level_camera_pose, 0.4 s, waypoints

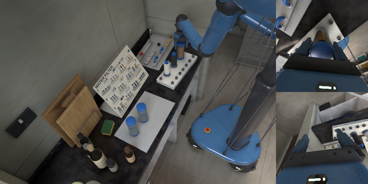R 460 996 1193, -23 95 18, -62 0 -79, 94. L 178 1064 1220, 0 100 -1, 100 0 6, 71. Base. Camera 1988, -11 79 61, 99 13 0
R615749548477595518438500421094 L544766555500600499600500506071 B500500500

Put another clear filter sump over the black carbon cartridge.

L545766555500600499600500506052
